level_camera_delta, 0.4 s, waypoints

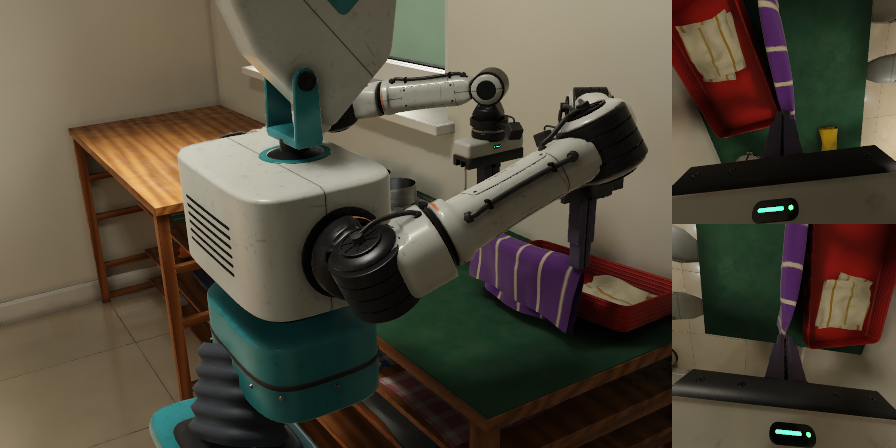R 379 531 1177, 0 100 0, 87 0 49, 2. L 264 531 1385, 0 100 0, -88 0 -48, 2. Base. Camera 702, -2 35 94, 100 5 0

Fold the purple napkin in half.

R500485500500500500499 L500485500500500500499 B500500500
